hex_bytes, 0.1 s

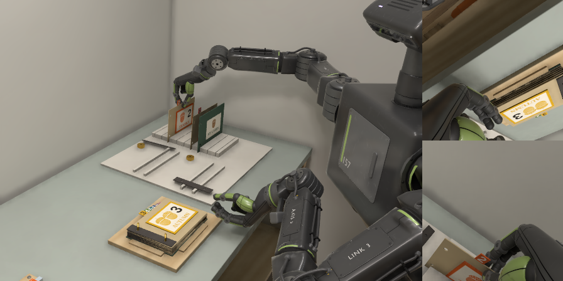R -66 548 1455, -8 100 5, -87 -9 48, 0, tips 15 41 124, 24 52 125, 6 52 124, -10 41 58, -21 41 53. L 56 590 902, -91 0 42, -5 -99 -11, 15, tips 15 -32 125, 24 -61 126, 7 -61 125, -10 -40 66, -22 -39 59. Base. Camera 1528, 3 42 90, 100 -7 0

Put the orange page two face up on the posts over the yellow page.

7FE816765800800800FFF8008008008008008008008008008018097EE7FC80B7E9800800800800800800D82800800800800800800800800800800800800800800800800800800
